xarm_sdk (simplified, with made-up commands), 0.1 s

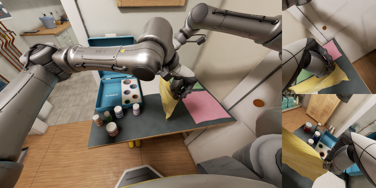R 553 -223 264, 0 2 -100, 3 100 2, 0, tips 16 33 134, 19 49 134, 7 49 135, -12 52 131. L 358 -216 263, 0 -2 -100, 4 100 -2, 0, tips 18 -45 132, 25 -60 135, 6 -49 133, -12 -52 132. Base. Head -12 46. Camera 135 -19 542, 68 -14 -72, -20 -98 0
right.set_servo_cartesian([552.7, -222.8, 263.8, 179.0, 0.1, 178.0])
right.set_gripper_position(0)
right.move_thumb(15.7, 33.3, 134.3)
right.move_index(19.1, 48.8, 133.5)
right.move_middle(6.9, 49.2, 134.7)
right.move_ring(-11.6, 51.8, 130.9)
left.set_servo_cartesian([357.5, -216.2, 263.0, -178.9, -0.1, 177.9])
left.set_gripper_position(0)
left.move_thumb(17.9, -45.3, 132.0)
left.move_index(24.7, -60.1, 135.3)
left.move_middle(6.1, -49.5, 133.5)
left.move_ring(-11.6, -51.8, 131.6)
base.move(0.0, 0.0, 0.0)
head.move(-11.6, 45.8)

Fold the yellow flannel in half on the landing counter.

right.set_servo_cartesian([553.6, -196.1, 260.8, 178.9, 0.2, 178.0])
right.move_thumb(17.7, 56.1, 126.3)
right.move_index(21.5, 39.3, 129.3)
right.move_middle(5.8, 45.3, 132.1)
right.move_ring(-11.6, 51.7, 130.9)
left.set_servo_cartesian([358.4, -189.4, 260.1, -179.2, -0.3, 177.9])
left.move_thumb(18.8, -59.9, 126.1)
left.move_index(22.9, -48.4, 131.0)
left.move_middle(5.8, -47.0, 131.8)
left.move_ring(-11.6, -52.5, 131.5)
